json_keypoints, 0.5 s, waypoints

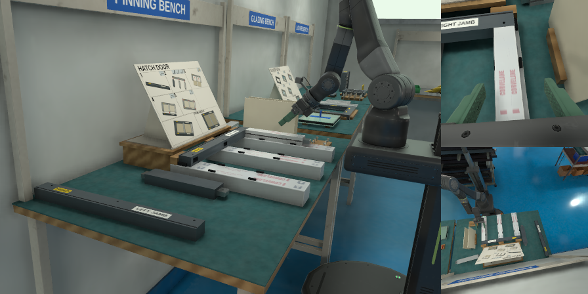R 427 -31 912, 69 -2 -72, -2 -100 0, 79. Base. Camera 45 1375 1202, 41 -87 -28, -90 -44 4
{"arm": {"points": [344.5, -29.1, 998.6, 428.3, 18.3, 911.7, 426.0, -80.3, 911.7]}, "base": [0.0, 0.0, 0.000]}

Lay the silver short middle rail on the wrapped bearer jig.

{"arm": {"points": [516.0, -69.9, 1096.1, 607.5, -59.9, 1004.6, 559.5, -146.0, 1000.4]}, "base": [-0.1, -0.2, 0.000]}
